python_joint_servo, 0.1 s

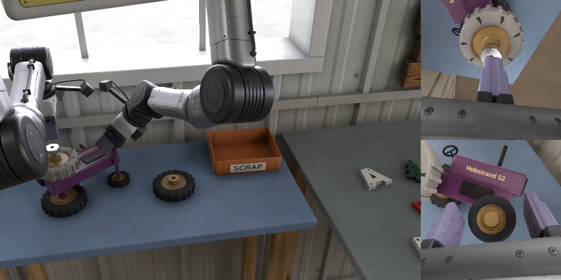R joints -40 -9 -12 109 25 -41 119, 202 -31 146, 48 50 -72, 72 -69 0, 80. L joints -33 -3 -20 127 -13 -96 91, 173 115 213, 0 0 -100, -97 23 0, 0. Torso joints 701. Base. Camera -746 175 749, 74 -39 -55, -46 -89 0
right.servo_j([-0.695, -0.149, -0.211, 1.897, 0.438, -0.710, 2.072])
right.gripper.move(0.080)
left.servo_j([-0.584, -0.054, -0.356, 2.223, -0.233, -1.681, 1.592])
left.gripper.move(0.000)
torso.move(0.701)
base.move(0.000, 0.000, 0.000)

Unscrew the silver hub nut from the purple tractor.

right.servo_j([-0.695, -0.148, -0.210, 1.897, 0.439, -0.711, 2.072])
left.servo_j([-0.514, 0.102, -0.470, 2.222, -0.142, -1.719, 1.320])
left.gripper.move(0.040)
